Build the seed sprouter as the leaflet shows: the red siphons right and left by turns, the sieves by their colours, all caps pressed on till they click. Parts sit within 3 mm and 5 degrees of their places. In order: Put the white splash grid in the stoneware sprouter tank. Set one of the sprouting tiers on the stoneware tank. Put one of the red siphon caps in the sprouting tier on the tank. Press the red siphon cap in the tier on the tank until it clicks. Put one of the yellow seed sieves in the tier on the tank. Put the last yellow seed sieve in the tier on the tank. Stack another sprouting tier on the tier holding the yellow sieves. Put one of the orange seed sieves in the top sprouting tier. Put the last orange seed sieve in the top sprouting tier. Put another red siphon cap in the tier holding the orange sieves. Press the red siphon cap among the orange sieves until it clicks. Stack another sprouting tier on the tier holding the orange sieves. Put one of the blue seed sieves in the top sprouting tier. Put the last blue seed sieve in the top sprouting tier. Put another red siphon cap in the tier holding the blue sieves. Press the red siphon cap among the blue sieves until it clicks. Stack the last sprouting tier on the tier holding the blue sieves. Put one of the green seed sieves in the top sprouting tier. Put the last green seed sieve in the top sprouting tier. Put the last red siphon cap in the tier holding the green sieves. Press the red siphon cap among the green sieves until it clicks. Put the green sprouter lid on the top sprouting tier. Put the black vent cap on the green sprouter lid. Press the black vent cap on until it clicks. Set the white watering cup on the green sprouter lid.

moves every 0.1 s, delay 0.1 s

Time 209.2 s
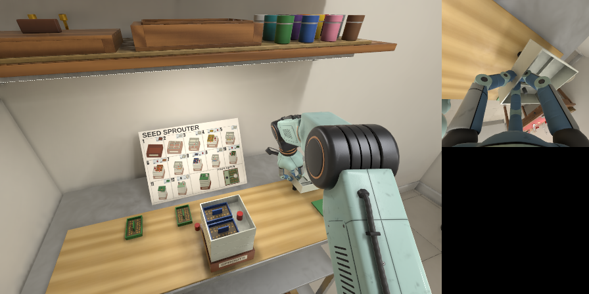C534 R573639400531595509590467528000t500491645i504504646m495504646e551548313 E484534

B501470500
B501472500
B501475500
B500478500
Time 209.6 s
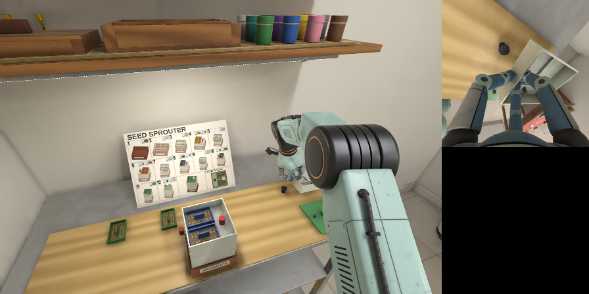C534 R573639400531595509590467528000t500491645i504504646m495504646e551548313 E484534

B500482500
B500485500
B500489500
B500493500
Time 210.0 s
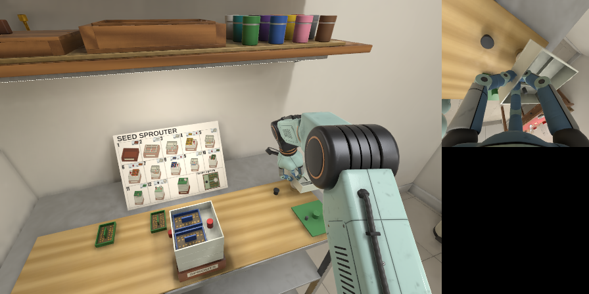C534 R573639400531595509590467528000t500491645i504504646m495504646e550548313 E484534

hold
R499499499501500499500
hold
hold
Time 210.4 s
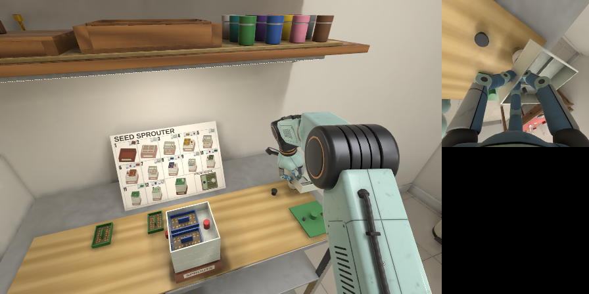C534 R573639400531594510590467527000t500491645i504504646m495504646e550548313 E484534

hold
R497494498500496500500
R493486496500491500500
R487474492500483499500
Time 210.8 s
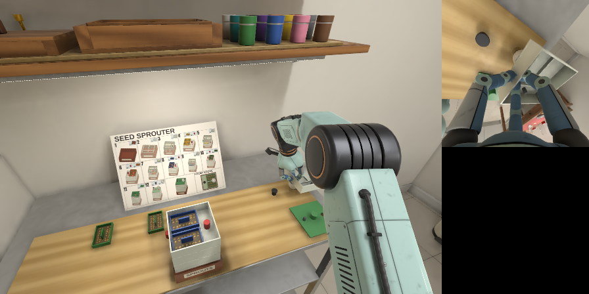C535 R573639399531594511590467529000t500491645i504504646m495504646e550546312 E484534

R482465489500475499500
R477456487501470500500
R476454485500467500500
R476455485500465500500
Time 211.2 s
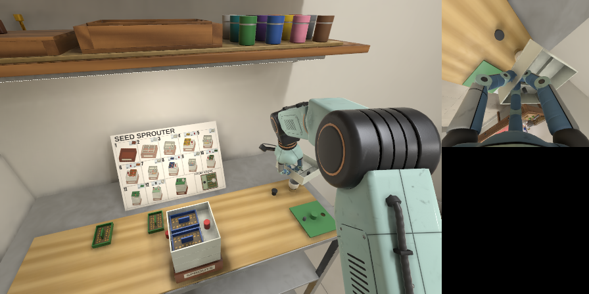C534 R565625396526594521575466557000t500491645i504504646m495504646e548535301 E484534

R476462486500466500500
R475468486500466500500
R475474486500466500500
R476482486499466500500
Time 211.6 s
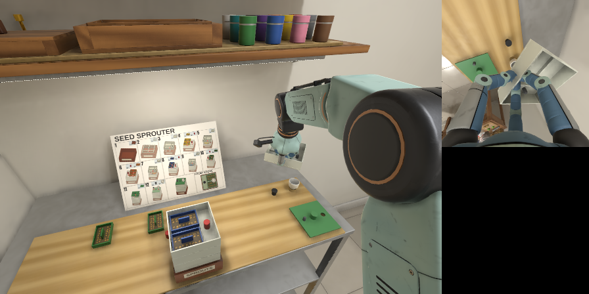C534 R554607390512594532536466587000t500491645i504504646m495504646e547524286 E484534

R476489487499465500500
R477495487500466500500
R476499487500465501500
R476501487500465501500
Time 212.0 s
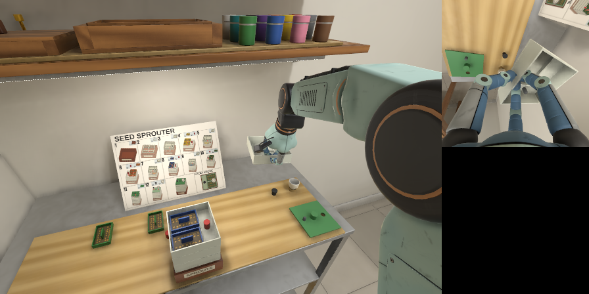C534 R543602384495594533489466593000t500491645i504504646m495504646e547520279 E484534

R476503487500466500500
R475502487500465500500
R475502487500465500500
R476502487500465501500
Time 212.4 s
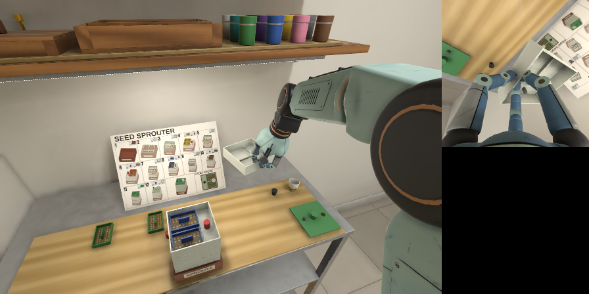C534 R532603378479594526444466576000t500491645i504504646m495504646e547520278 E484534

R476502487500466501500
R475502488500465500500
R475502488500465500500
R475502488500466501500
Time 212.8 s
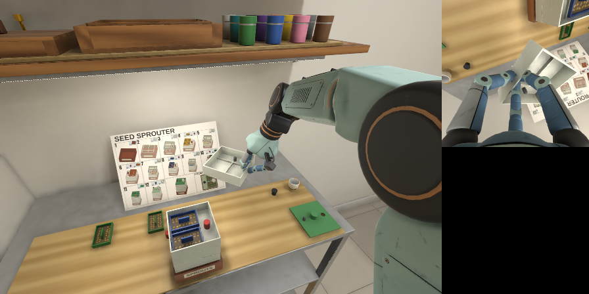C534 R520604372468594512414466537000t500491645i504504646m495504646e546521281 E484534

R475502488500466501500
R475502488500466500500
R474502488500466500500
R474502488500466501500
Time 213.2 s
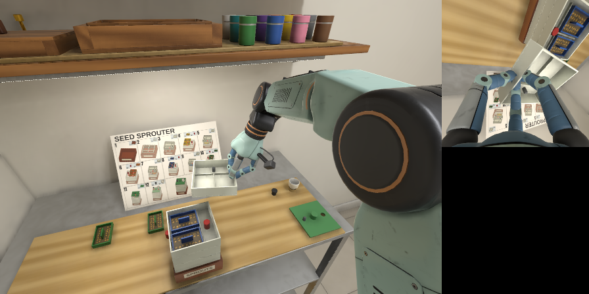C534 R509605366467594495406466489000t500491645i504504646m495504646e543524286 E484534

R475502488500466501500
R475502487499466500500
R474502487499466500500
R474502488500466501500
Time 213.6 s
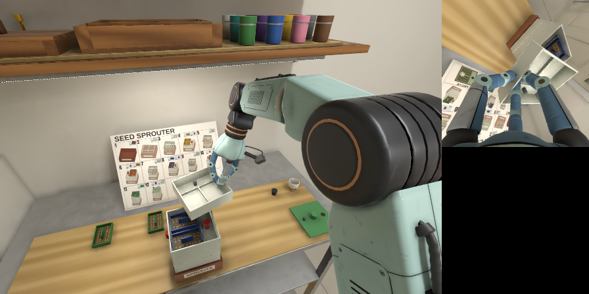C534 R498606360473594479424466444000t500491645i504504646m495504646e537528291 E484534

R474502487500466501500
R474502487499466500500
R473502487499467500500
R473502487499467501500
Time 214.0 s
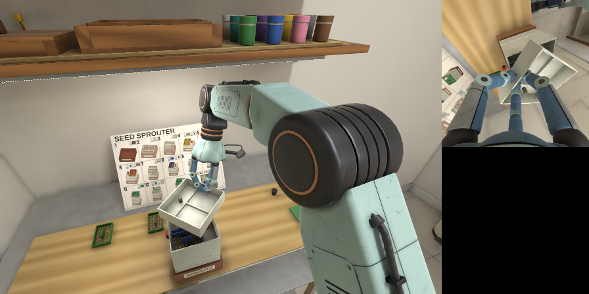C534 R487607354487594468462466414000t500491645i504504646m495504646e529533295 E484534

R474502487499466501500
R476502487500468500500
R478502489500472500500
R484501492499480500500
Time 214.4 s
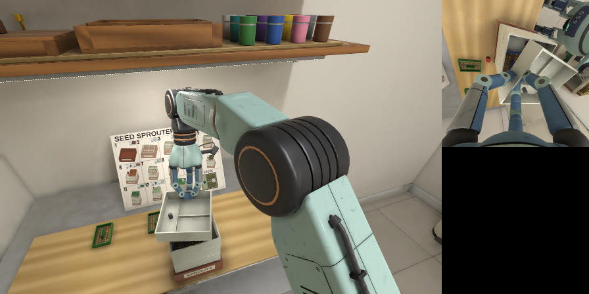C534 R477608349504594466508466406000t500491645i504504646m495504646e520538297 E484534

R490501495499488500500
R496500498
hold
R500499500500500500500
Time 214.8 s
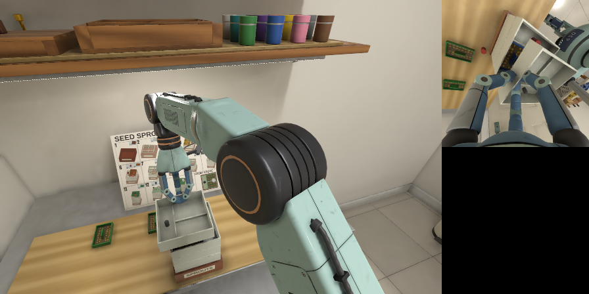C534 R472608346511594467528466410000t500491645i504504646m495504646e516540296 E484534

hold
hold
hold
hold
R503502502498499500500
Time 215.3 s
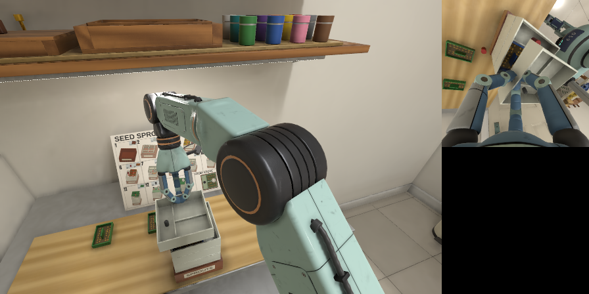C534 R472608346511594468528466410000t500491645i504504646m495504646e516540296 E484534

R506504505497499501500
R508509509496499501500
R509512509496499502500
R506512506
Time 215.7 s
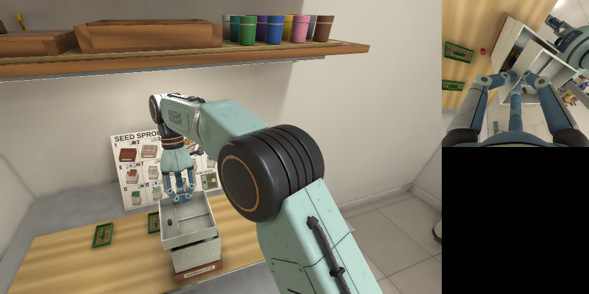C534 R474610348510593464529463412000t500491645i504504646m495504646e516542299 E484534

R502509502
R500506500
R500504500
R501503501
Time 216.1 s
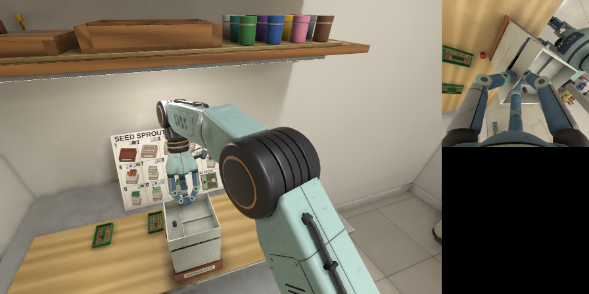C534 R475615350509592463530462413000t500491645i504504646m495504646e516544301 E484534

R502501503
R502500503
R501501503
R500502501501500499500
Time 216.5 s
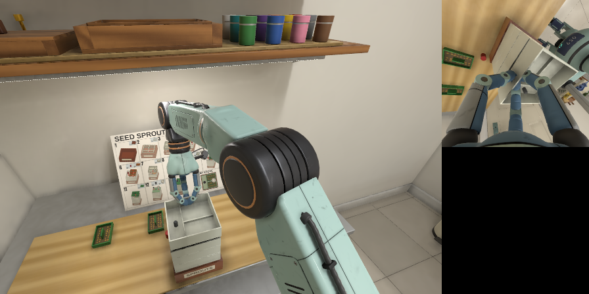C534 R476616351509592463530462413000t500491645i504504646m495504646e516544301 E484534

R500502499502500498500
R500501498503501498500
R500501497
R499500498501500499500
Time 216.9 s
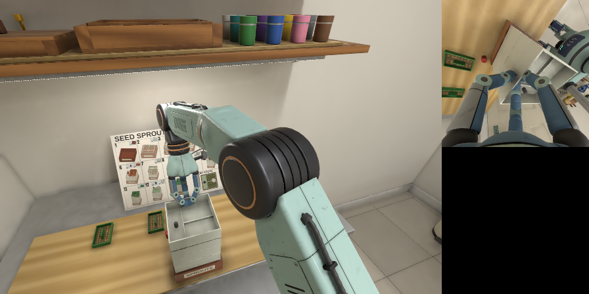C534 R476617351511593466529464411000t500491645i504504646m495504646e516544300 E484534

Ri467480466m532480467
R500500499500500500500t500520487i476484477m524485478
Rt500504496i494495492m506495493
Rt500492501i509504500m492504500
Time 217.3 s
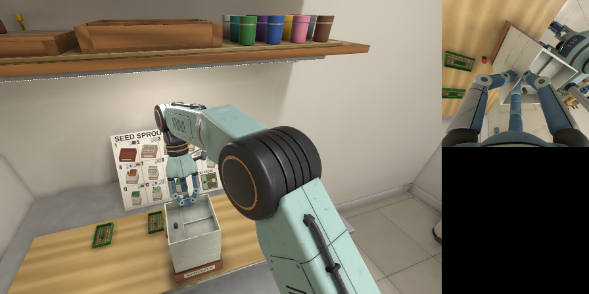C534 R476617350511594467529465411000t500491645i504504646m495504646e516543300 E484534

R500500500t500491502i511505501m490504501
Rt500491502i510504502m491504502
Rt500495501
Rt500499500i502501500
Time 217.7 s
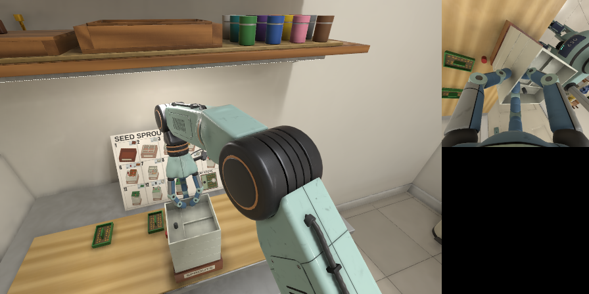C534 R476617350511594467529465411017t500482647i514508646m486508646e516543300 E484534

Rt500501500
hold
Rt500501500
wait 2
R500496500
R500490500
R500483500
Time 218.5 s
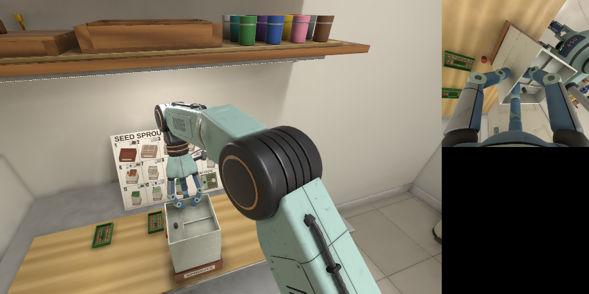C534 R476616350511594467529465411020t500482647i516509646m484509647e516543300 E484534

R500479500
R500481500
R500487500
hold
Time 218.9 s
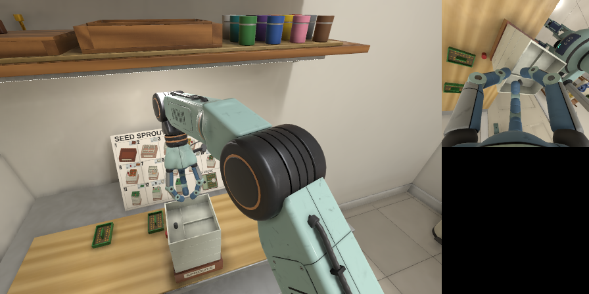C534 R476608350511594467529465411020t500482647i516509646m484509647e517542299 E484534

hold
R500500500
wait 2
B500502500
B500506500
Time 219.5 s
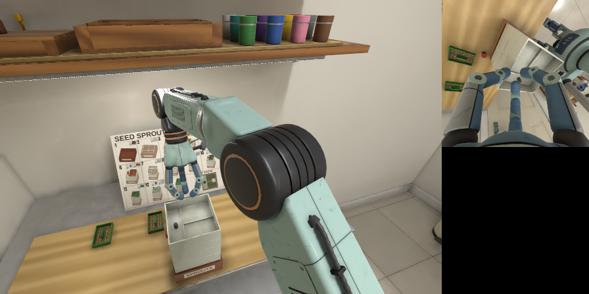C534 R476607350511594467529465411020t500482647i516509646m484509647e517542299 E484534

B500510500
B500514500
B499518500
B499521499
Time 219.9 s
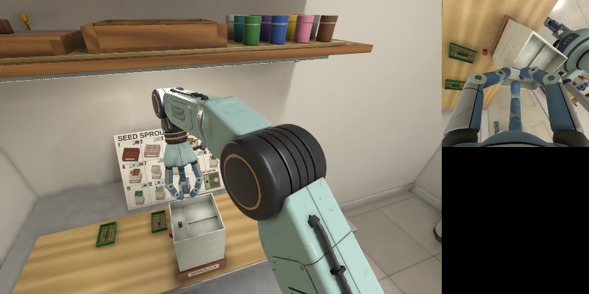C534 R476607350511594467529465411020t500482647i516509646m484509647e516542299 E484534

B499524499
B500527500
B500531500
B499533500
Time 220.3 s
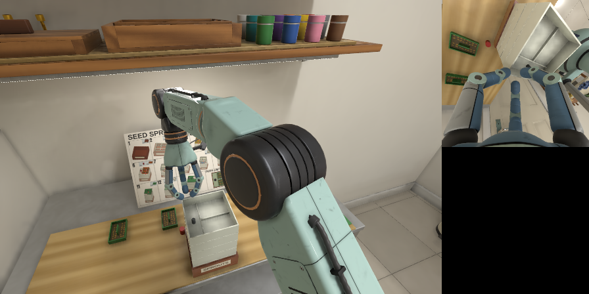C534 R476607350511594467529465411020t500482647i516509646m484509647e516542299 E484534

B499534499
B499535499
B499537499
R499500500 B499538500
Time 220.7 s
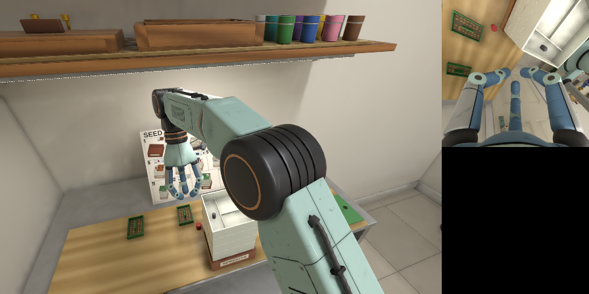C534 R476607350511594467529465411020t500482647i516509646m484509647e516542299 E484534

B499538500
B499539500
B499537499
B499537499
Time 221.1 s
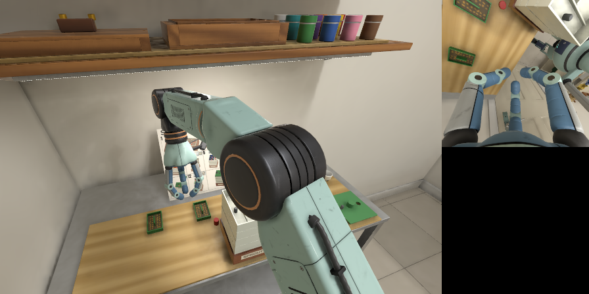C534 R476607350511594467529465411020t500482647i516509646m484509647e517542299 E484534

B499535499
B500534500
B500531500
B499529500
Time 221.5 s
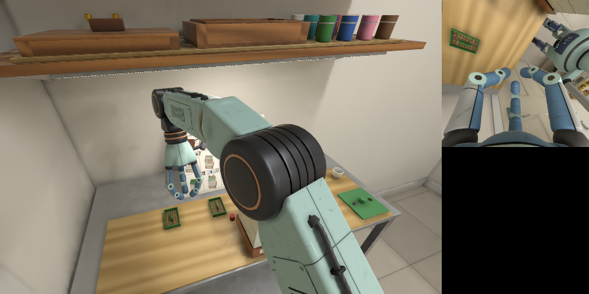C534 R476607350511594467529465411020t500482647i516509646m484509647e517542299 E484534

B499526499
B499523499
B500519500
B500515500
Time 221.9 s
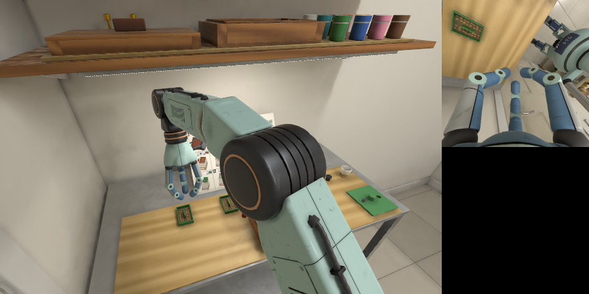C534 R476607350511594467529465411020t500482647i516509646m484509647e516542299 E484534

B500511500
B500508500
hold
hold
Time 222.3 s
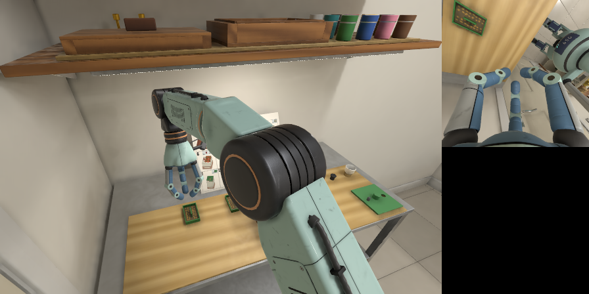C534 R476607350511594467529465411020t500482647i516509646m484509647e517542299 E484534

hold
hold
hold
R499503502501504499500t500499500i501500500
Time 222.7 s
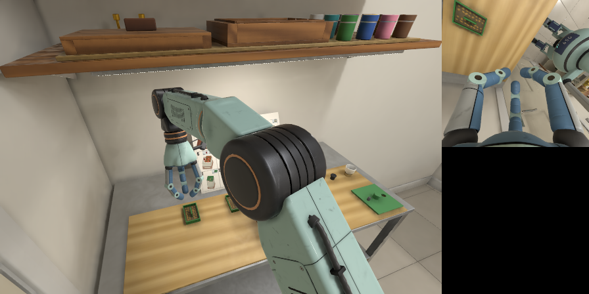C534 R476607350511594467529465411020t500482647i516509646m484509647e516542299 E484534

R499507505503509497500
R499513509506516495500
R498518512508523494500
R497522514510528493500
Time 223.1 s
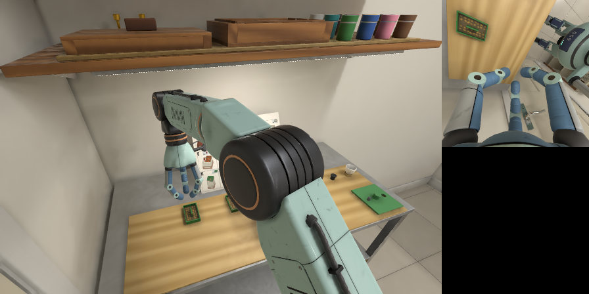C534 R475610352511595469515468406021t500481647i516509646m484509647e516542299 E484534

R497524515511530493500
R497524516511532494500
R497524517511533495500
R497524517511532496500
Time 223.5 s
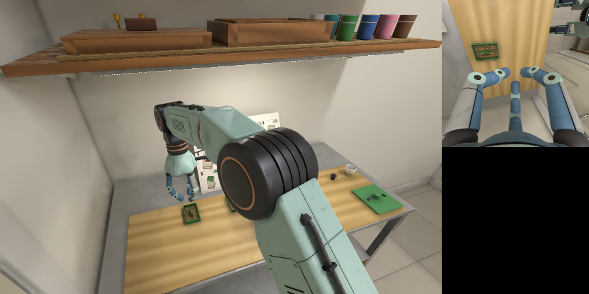C534 R474620359510597479469483407021t500481647i516509646m484509647e515544301 E484534

R497525516511533497500
R497525516511534498500
R497524516511534499500
R497523515510531499500m499500500
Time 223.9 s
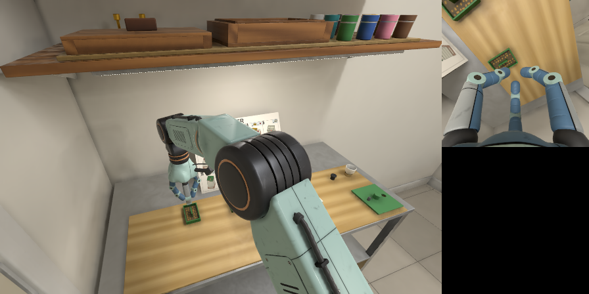C534 R473631367507599491427499431021t500481647i517509646m484509647e514547302 E484534

R498520514509528500500
R498515510507521501500
R499509506504512501500
R499504503502506500500
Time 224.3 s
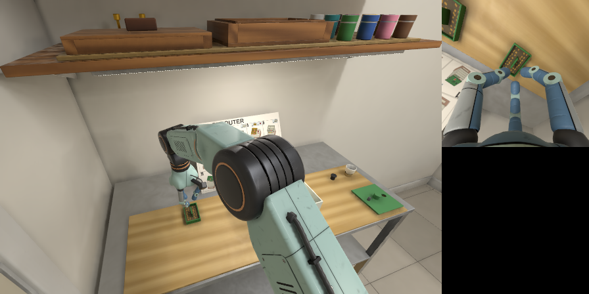C534 R472640372506600500406506466022t500481647i517509646m484509647e514549304 E484534

hold
hold
hold
hold
hold
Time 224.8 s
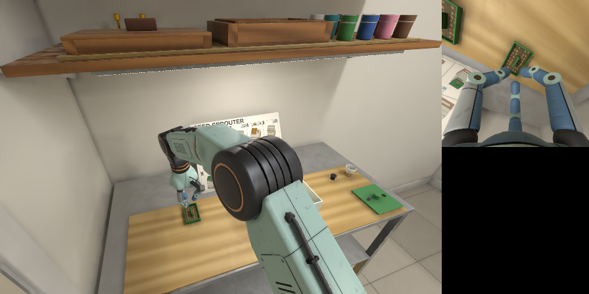C534 R471641373506600502404506471022t500481647i517509646m484509647e513549304 E484534

hold
R501505499500499501500
R501512498
R500521498500499500500
R500527499500499500500
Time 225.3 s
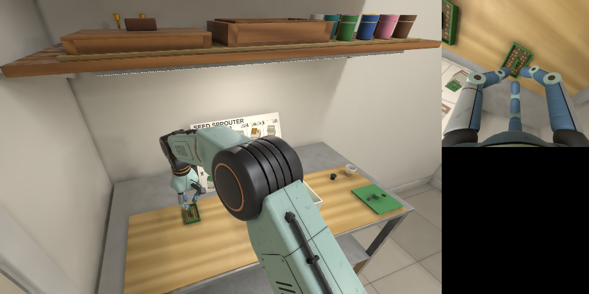C534 R472644373505600502405506470022t500481647i517509646m484509647e513549304 E484534

R500525499500499500500
R500520500
R500514500
R500510500
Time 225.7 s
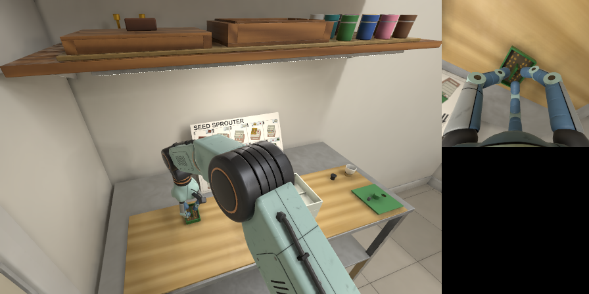C534 R471654373506600502405506469022t500481647i517509646m484509647e512553306 E484534

R500505500
R500502500
hold
Rt500505500i496498500m505498500
hold
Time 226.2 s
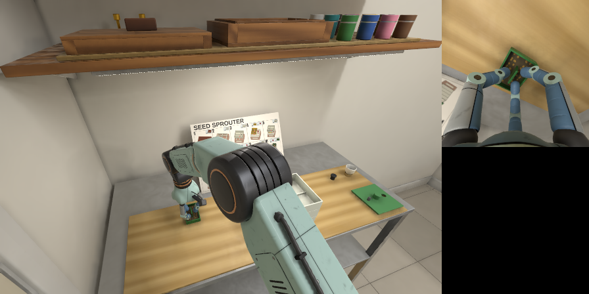C534 R471656373506600502405506469022t500481647i517509646m484509647e511554307 E484534

Rt500505500i496498500m505498500
Rt500505500i496498500m505497500
Rt500502500m502499500
Rt500504498i495497497m505497497
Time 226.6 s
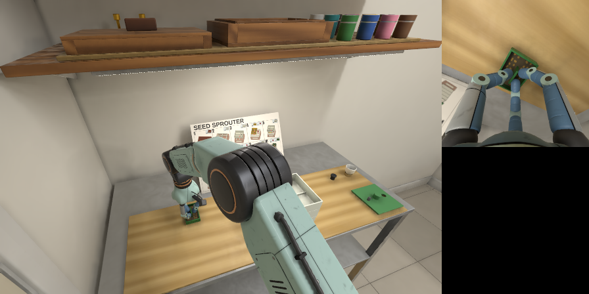C534 R472656373506600502405506469011t500487647i512507647m489507647e511554307 E484534

Rt500508496i491494495m510494494
Rt500511494i487492492m513492491
Rm511493493
Ri491494494m509493494
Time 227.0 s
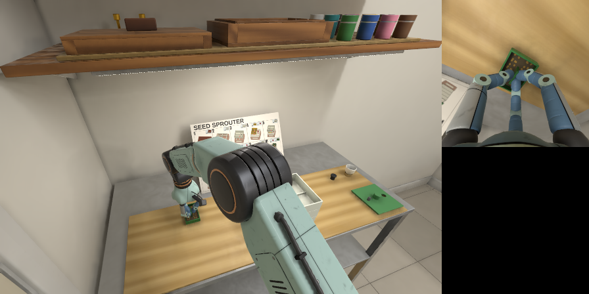C534 R472656373506600502405506469002t500489646i507505645m494505644e511554307 E484534

R500496500
R500490500
R500481500i492494495
R500470500
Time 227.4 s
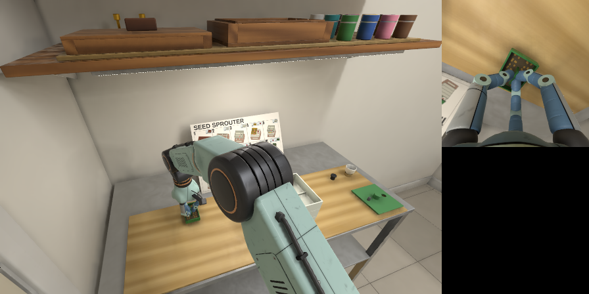C534 R472654373506600502405506469001t500490646i507505644m494505644e512553307 E484534

R500468500
R500474500
R500485500
R500494500
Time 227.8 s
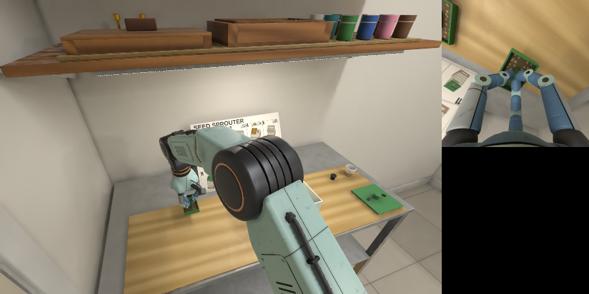C534 R472642373505600502405506469001t500490646i507505644m494505644e513549304 E484534

Rt500510495i492493495m508492495
hold
hold
R504496499500502500500
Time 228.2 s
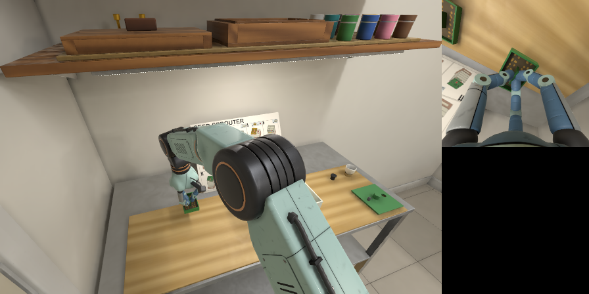C534 R472641373506600502405506469001t500489646i507505645m494505645e514548304 E484534

R510491498500505500500
R520484496500510500500
R529477493499515500500
R536471492499518499500
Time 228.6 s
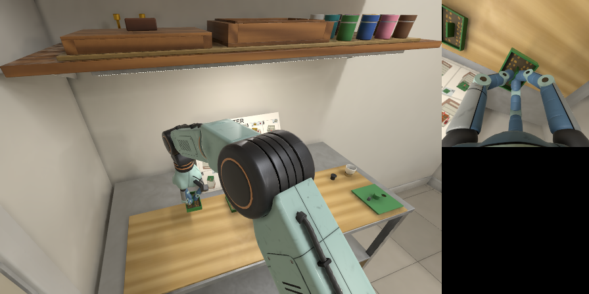C534 R476637372506600501403506477001t500489646i507504645m494505645e517545302 E484534

R539469492499519499500
R541467491500521499500
R540467490500521499500
R540468491499520499500
